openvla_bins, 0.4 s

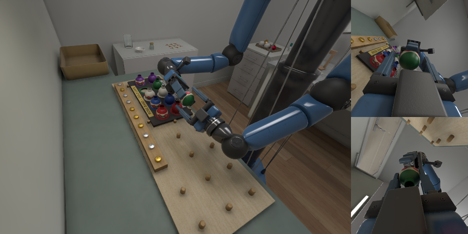R 40 -67 573, 37 70 -61, 58 34 74, 52. L 42 -63 570, -60 -67 44, 67 -72 -19, 75. Base. Camera 511, 7 -75 -66

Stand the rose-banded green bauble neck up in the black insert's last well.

125 125 132 129 127 129 128 130 130 126 128 128 128 203 128 128 128
